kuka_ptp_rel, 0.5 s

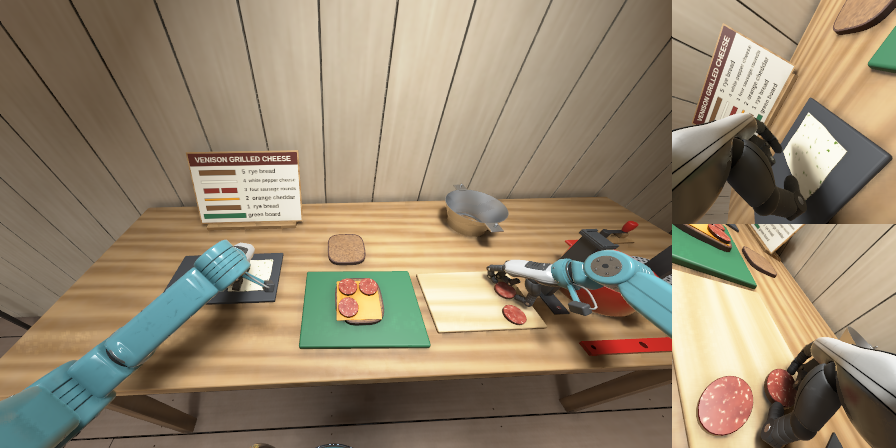R joints 46 56 -46 71 91 -52 -44, 537 -395 16, 1 1 -100, 77 64 1, 29, tips 16 17 107, 16 78 108, 6 44 73. L joints 22 36 -28 121 0 -96 36, 464 310 61, 1 34 -94, -98 -18 -7, 24, tips 16 -20 107, 16 -74 108, 6 -44 74. Torso joints 348. Base. Camera 138 11 553, 75 10 -66, 14 -99 0

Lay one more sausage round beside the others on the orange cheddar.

R: PTP_REL {A1 1.90, A2 2.18, A3 0.76, A4 3.62, A5 -0.56, A6 -2.86, A7 3.50}
R: GRIP(27.6)
L: PTP_REL {A1 0.05, A2 -0.05, A3 -0.04, A4 -0.09, A5 -0.02, A6 0.01, A7 -0.01}
L: GRIP(23.9)
